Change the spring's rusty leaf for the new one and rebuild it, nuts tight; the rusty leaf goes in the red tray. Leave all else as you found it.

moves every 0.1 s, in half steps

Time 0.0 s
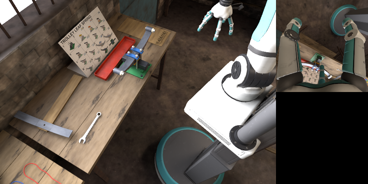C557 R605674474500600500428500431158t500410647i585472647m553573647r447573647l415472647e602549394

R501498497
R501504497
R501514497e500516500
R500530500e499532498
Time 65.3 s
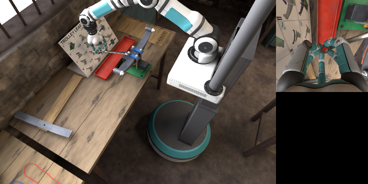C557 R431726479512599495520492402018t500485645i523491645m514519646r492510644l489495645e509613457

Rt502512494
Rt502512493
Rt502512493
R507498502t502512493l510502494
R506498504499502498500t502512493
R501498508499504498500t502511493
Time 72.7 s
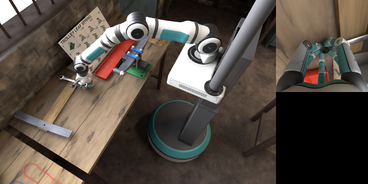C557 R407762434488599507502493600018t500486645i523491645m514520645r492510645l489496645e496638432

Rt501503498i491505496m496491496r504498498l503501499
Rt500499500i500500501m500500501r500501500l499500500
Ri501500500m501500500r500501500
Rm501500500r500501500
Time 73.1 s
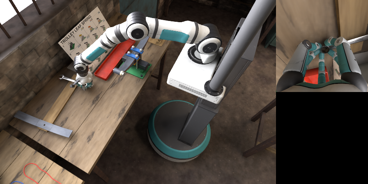C557 R407762434488599507502493600021t500484645i525490646m515521647r491510645l488495646e496638432

Rt500499500i500500499m501500499r500501500l499500500
Rt500497500i502500499m502501499r499503500l497499500
Rt500490500i506499500m504505499r495509500l492497500
Rt500485501i512498501m508509500r491516501l485495501
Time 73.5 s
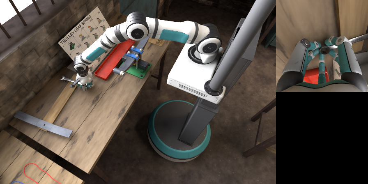C557 R407762434488599507502493600031t500478645i529489645m517524645r488515645l484494645e496638432

Rt500484501i514497501m508510501r490515501l482495501
Rt500486501i509498501m505507501l483495501
Rt500490501i503499500m501502501r497504501l486496501
Rt500495501
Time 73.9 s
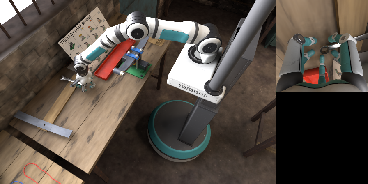C557 R407761434488599507502493600057t500463646i539487646m523532647r480527646l469489645e496638432

Rt500501501i496501500m497496500l496499502
Rl499500502
Rt500503500i496501500
R504500501i496502500
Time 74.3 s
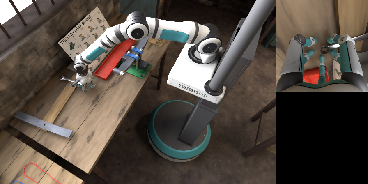C557 R407761434489599507502493600053t500465647i535488646m521528646r480527646l469490646e496638432

R503498501t500504498i495502498m497496498r503496498l503501499
R503496501t500501500i498501500m500499500r500501500l498500501
R503494501r499501500
Rt500498501m501502501
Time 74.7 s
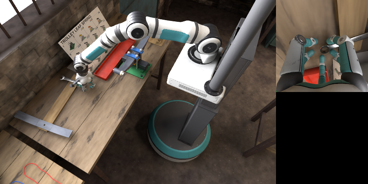C557 R407761434488599507502493600051t500467646i533489646m520527646r481527646l468490647e496637432

hold
hold
R502482499t500503500i498501500m498498500r501498500l503501500
R502462499t500507500i495502500m496495500r504495500l507502500
R503436501t500510500i492503500m494492500r506493500l510503500
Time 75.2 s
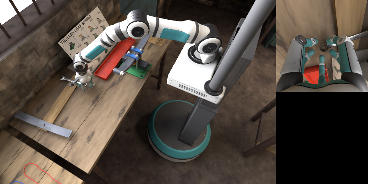C557 R407757434488599507502493600048t500469647i531490646m519526646r481526646l470490647e497634432

R503416501t500505500i490503500m494492500r506492500l505501500
R503402501t500505500i496501500m497496500r503496500l506502500
R504396501501502497500t500504500i495501500m498496500r502496500
R512394504501506497500t500503499i498501499m498497499r501498499l504501498
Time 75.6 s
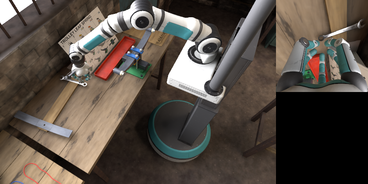C557 R407737434489599508502492600032t500476647i524492646m514519647r486519646l477493647e502622432

R522398509499510498500t500506498i492503497m495493497r505493497l509503496
R544412519497522499500t500501500i498501500m500499500r501499500l501500500
R566428526497536497500t500502499i497501499m498497499r502498499l503501499
R583450533497546497500t500498501i502499502m502503502r498502502l497499502
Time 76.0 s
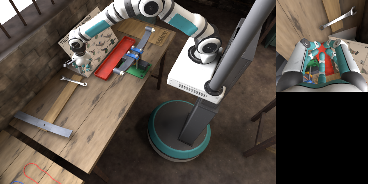C557 R416718438491599508519494598024t500480646i519494645m512515646r488516645l481494645e511606434

R593472538497552497500
R598488540496554495500
R600496540496554495500m501501500
R600500540497554497500
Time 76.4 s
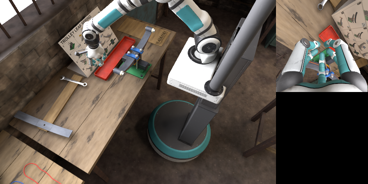C557 R437714446496600508556496583027t500478646i521493647m513518647r487517647l480493646e523593437

R600498538497554497500
R600498540495554498500
R600498540496554499500
R600498540496554499500
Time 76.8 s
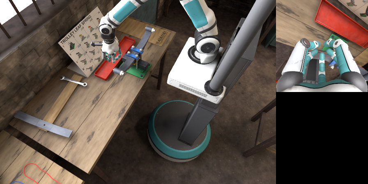C557 R458714454499600505585498553027t500478646i521493647m513518646r487517647l480493646e535584441

R600498538496554499500
R598498539496554499500
R598500540497554499500
R598502539497552499500
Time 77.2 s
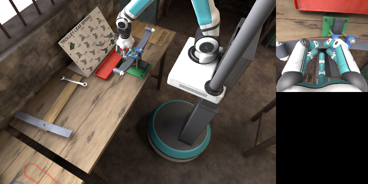C557 R480715463501600502599499514027t500478646i521493647m513518646r487517647l480493646e547578443

R590506535496548501500
R561522524498532501500
R529536511500514500500
R510538503
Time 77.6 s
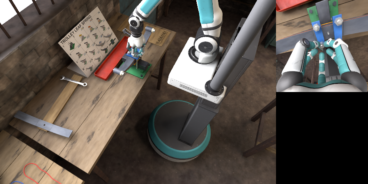C557 R494719468500600500599500489027t500478646i521493647m513518646r487517647l480493646e552576446

R503530501
R503516501500500500500
hold
hold
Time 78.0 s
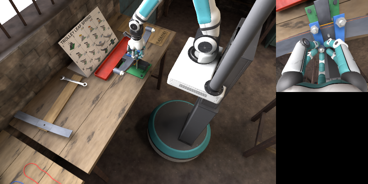C557 R494724468500600500599500489027t500478646i521493647m513518646r487517647l480493646e548578447

Rt500501500i498501500m499499500r501499500l501500500
R501498502500498500500t500504500i495502500m497496500r503496500l505501500
R501498502500496500500i495502500
R503498501500496500500t500504500i494502500m497496500r504496500l505502500
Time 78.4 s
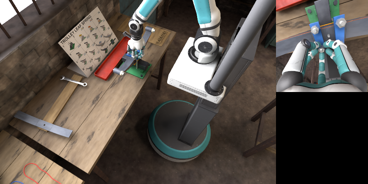C557 R493724468500600500600500490021t500481646i518494647m511515647r489515647l482494647e548578447

Ri498500499r502499499l501501499
R504498501500496500500t500502499i495501497m497497498r503496497l505502497
R503500501t500505497i491503494m495493495r505492494l510504494
R503500501500490500500i491503495m495493495r505492495l511504494
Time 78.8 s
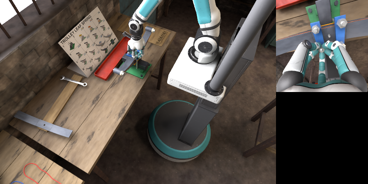C557 R493724468501600500600499493014t500484646i513496645m508511645r491512645l484494646e548578447

R503498501501454502500t500505497i493502496r504493496
R503496501501416502500m497495497
R503498501500400500500r505495496l509504495
R503498501500398500500i492498497m499494497r507496497l508504496
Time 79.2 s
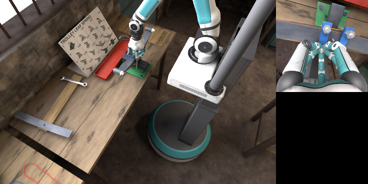C557 R493724468500600500590500544013t500484645i514499645m506512644r490510645l486494645e548578447

R503496501500396500500i491496496m500493497r507498497l506505496
R503498501500396500500
R503498501500396500500t500506497i489495495m500492496r507498497l506506496
R503498501500396500500t500507496i487496494m498492495r508496496l507505495
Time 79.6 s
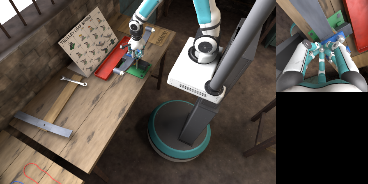C557 R493724468500600501532499595013t500483645i515498645m507511645r492510645l486495645e548578447

R503498501500396500500t500508495i485497492m497490494r508495495l509505494
R504498501500396500500t500509495m496490494r507494495l510503495
R504498501499396498500l509503495
R504498501499396498500m495491494l509502495
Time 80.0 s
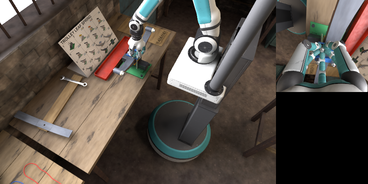C557 R493724468500600501455499589012t500484645i515497645m509511644r493511644l487496645e548578447

R504498499500398500500
R504498501500398500500
R506498500500396500500
R506498500500396500500
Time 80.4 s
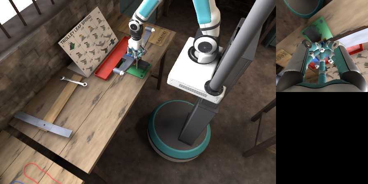C557 R493724468499600500405499531012t500484645i515497645m508511644r493511644l487496645e549578447

R506498500499396498500i484497492r506495496l508501496
R506498500499396498500
R507498502500396500500
R507498502500398500500
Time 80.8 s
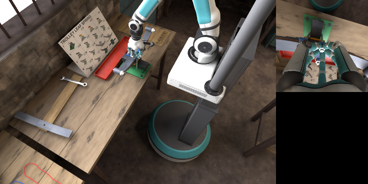C557 R493724468500600500411500454013t500484645i515497645m509511644r494511645l487497645e549578447

R507498502500398500500
R507498502500396500500
R507498502500396500500t501509495i483497491l509499496
R506498504500396500500
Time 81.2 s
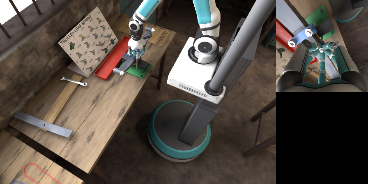C557 R493724467500600500470500405013t500484645i514497645m508511644r493512645l486497645e549578447

R506500504500396500500
R506500504502398499500
R506498504502404499500t501509495r506495496
R503498503500412500500
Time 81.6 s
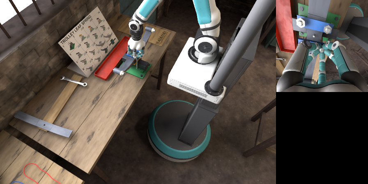C557 R493724467500600500545500411013t500484645i514497645m508511644r493512645l486496645e549578447

R504500505500440500500
R504500505500474500500
hold
hold
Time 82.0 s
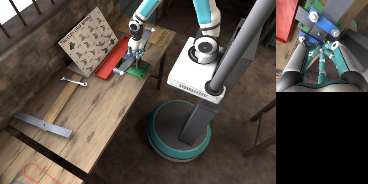C557 R493724467500600500568500427013t500484645i514496645m508511644r493512645l486496645e548578447

R503498501500500500500t501509495r506496496l510498495
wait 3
R503498501500500500500
hold
Rt501509495r505497497l510498495
hold
Rt501508496i487501492m496492495r504497498l508499496
R503498503500502500500t500504498i493499497m498496498r502499499l504499498
R503500503500504500500t500499500i499500500m500501500r500501500l500500501
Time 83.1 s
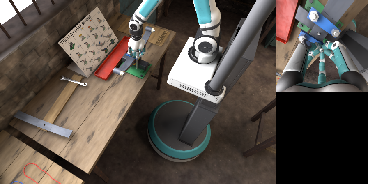C557 R493724467500600500568500427013t500483645i514497645m508511644r493512645l485496645e548578447

R501500504500506500500i500499500l499500500
Rt500499500i501499500m501501500r500501500
R503500503501504502500t500499500r499500500l500499499
R503498503501504502500t500498500i502499500m502501500r499501500l499499500
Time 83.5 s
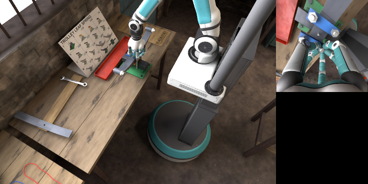C557 R493724468500600500566500424017t500482645i515496645m508513645r492513645l484496646e548578447

R503498501500534500500t500498500i503499500m502502500r498502500l497498500
R503498501500574500500r498502499l498498499
R503500501500596500500
R503498501500602500500r500500499
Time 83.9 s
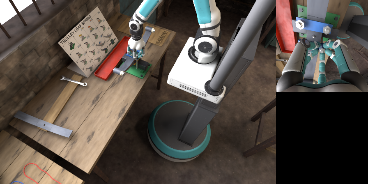C557 R493724468500600500524500403022t500480645i518495645m510514645r490516645l481494645e548578447

R503498501500602500500
R503498501500602500500
R503498501500602500500l500500501
R503498501500602500500t500499500i502499500m501502500r498502501l498500501
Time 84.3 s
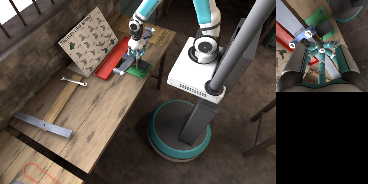C557 R493724468500600500449500414022t500480645i518495645m511515645r490515644l481494645e548578447

R504498499500602500500t500498501i503498501m502503501
R504500499500602500500r498502502
R503500501500602500500l499499501
R503498501501602502500t500499500m501501501r498501501
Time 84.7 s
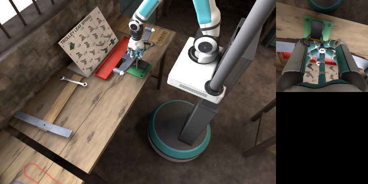C557 R493724468500600500403500475027t500478646i521493646m512517645r488518646l479494646e548578447

R503498501501602502500t500499500i501500500m501501501r499501500l499499500
R503498501500602500500m501501501r499501500l499500500
R503498501500602500500
R503498501500602500500
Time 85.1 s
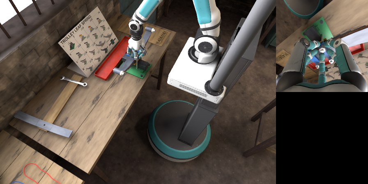C557 R493724468500600501414500550029t500477646i521493646m513518646r487518646l478493646e548578447

R503498501498602501500
R503498501500602500500
R504498501500602500500
R504498501501602502500
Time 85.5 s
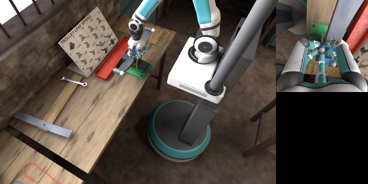C557 R493724468501600500474500597029t500477646i521493646m513518647r487518646l478493646e548578447

R503498501501602502500
R502500499500602500500
R503500501500602500500
R503498501500602500500
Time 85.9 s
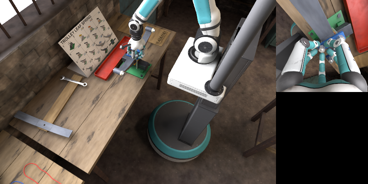C557 R493724468500600500549500587029t500477646i521493646m513518647r487518646l478493646e548578447

R503498501500602500500
R503498501500602500500
R504498501500598500500
R504498501501590502500
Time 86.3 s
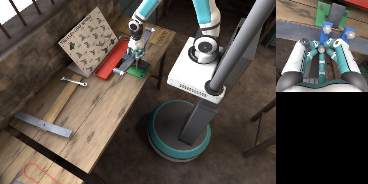C557 R493724468501600500596499528029t500477646i521493646m513518647r487518646l478493646e548578447

R503498501501570502500
R502498499500536500500
hold
hold
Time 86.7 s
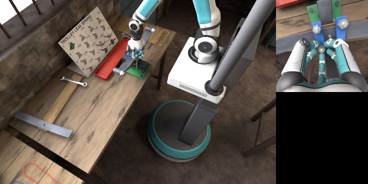C557 R493724468500600500600500496029t500477646i521493646m513518647r487518646l478493646e548578447

R503498501500498500500m500499500l501500500
R503498501500496500500t500504500i496501500m497496500r502497500l504501500
hold
R503498501500496500500t500504500m497496500r502496500l504501500
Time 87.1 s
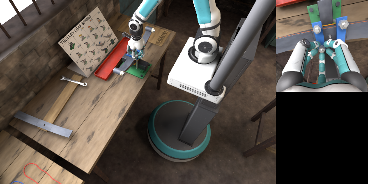C557 R493724468500600500600500497024t500480646i519494646m512516647r488517646l481494646e548578447

Rt500504500i496501500m497496500r503496500l505501500
R504498501500496500500t500504500i496501500r503496500l504501500
Rt500501500i498501499m498498499r501499499l502501499
R503500501500490500500t500503498i495502497m496495496r503496497l506502496
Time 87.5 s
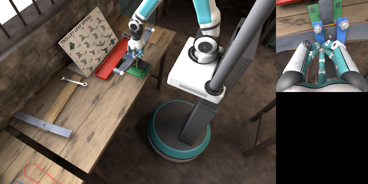C557 R493724468501600500600499500016t500483647i515495646m509512647r490513646l484494647e548578447

R503500501500454500500t500504497i494502496m496494495r504495496l508503495
R503498501500416500500m497495496l507503496
R504498501499400503500t500505498i494501497m496494497r504495497l508503496
R504498501498398501500t500506497i493502496m495493496r504494496l509504495
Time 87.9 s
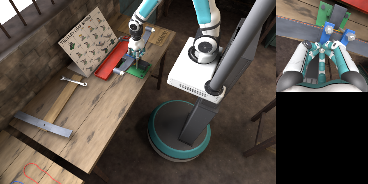C557 R493724468500600500586500551014t500484646i514496645m508511645r492512645l485495646e548578447

R504496501500396500500t500507496i492502495m494492495r505493495l510504494
R504498501500396500500t500508495i490503494m493491493r505492494l512505493
R504498501500396500500r506491494
R504496501500396500500i490503494r505491494l512504493
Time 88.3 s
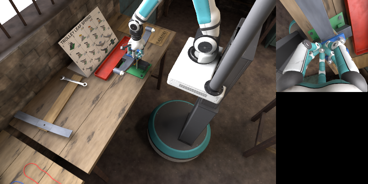C557 R493724468500600500524500597013t500484645i514496644m508511645r492512644l485495645e548578447

R504496501500398500500
R504498501500398500500
R504498501500396500500
R505496502500396500500
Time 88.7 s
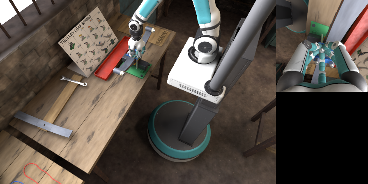C557 R493724468500600501448499586013t500484645i514496644m508511645r492512644l485495645e548578447

R505496502500396500500
R505498502500396500500
R505498502500396500500
R505498502500398500500
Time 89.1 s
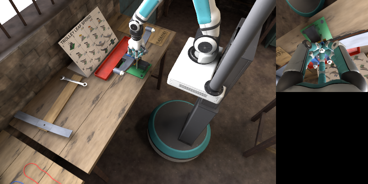C557 R493724468499600500403499523013t500484645i514496644m508511645r492512644l485495645e548578447

R505498502500398500500
R505498502500396500500
R505498502500396500500
R505498502500396500500
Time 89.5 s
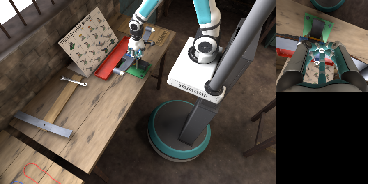C557 R493724467499600500415499448013t500485645i514496644m508511645r492512644l485495645e549578447

R503498503502396499500
R503498503502398499500
R503498503500398500500i489501494m494490493r505490494
R503498503500396500500
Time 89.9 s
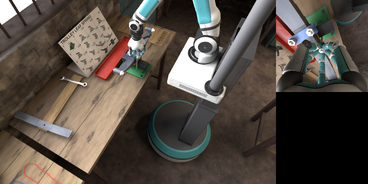C557 R493724467500600500477500403013t500485645i513496644m508511645r492512644l485495645e548578447

R503498503500396500500
R503498503500396500500
R503498503500402500500
R503498503500414500500
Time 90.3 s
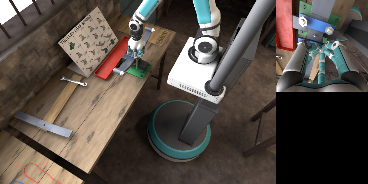C557 R493724468500600500552500415013t500485645i513496644m508511645r491512644l485495645e548578447

R503498503500440500500
R503498501501474502500
hold
R503498501500500500500t500506497i492501496m496493496r504492496l511503495
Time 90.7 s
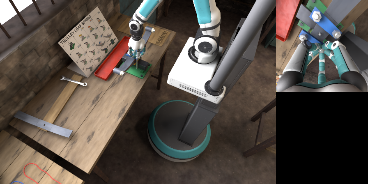C557 R493724468500600500573500432013t500485645i513496644m508511645r491512644l485495645e549578447

Rt500505498i494501497m497495497r503494497l509502496
Ri495501497l508502496
R503498503500502500500t500502499i497500499m499497499r501497499l504501498
Rt500500499i499500500m500500499r500500499l500500499
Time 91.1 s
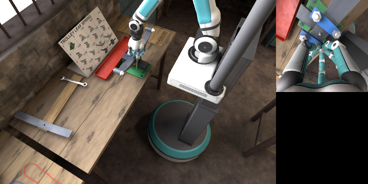C557 R493724468500600500573500431014t500484645i513496644m508511645r491512645l484495646e548578447

R503500501500502500500i501500500m500500499
R503500501500504500500t500499499m500500499r500500499l500500499
R503498501500504500500t500499500i501500499m501501500r499501500l499500500
R503498501500504500500t500498500i502499499m501501500r499501500
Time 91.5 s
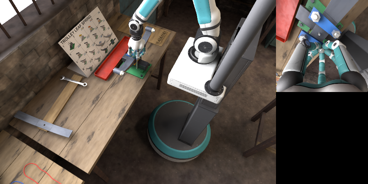C557 R493724468500600500571500430016t500483645i515495644m509512645r491513645l483494646e548578447

R503498501500530500500t500497500i503499500m502503500r498502500l497499500
R503498501500570500500t500498500m501502500
R503498501501594502500l498499500
R503498501501602502500
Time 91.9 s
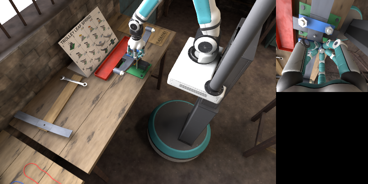C557 R493724468500600500533500406021t500480645i517495644m510514645r489515645l480494646e549578447

R503498501500602500500m501501500
R503500501500602500500r500501500
R503500501500602500500t500498501i503499501m502503501r499502501l499500500
R504498501500602500500i504499502m503503502r498503502l498500501
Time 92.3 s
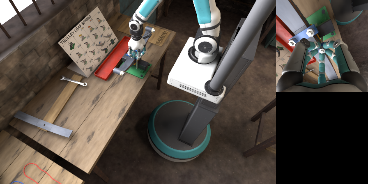C557 R493724468500600500457500410023t500480645i518494644m511515645r489516645l480493646e548578447

R503498501500602500500t500497502
R503498501500602500500t500498501i503499501m502502501
R502498499500602500500
R502498499500602500500
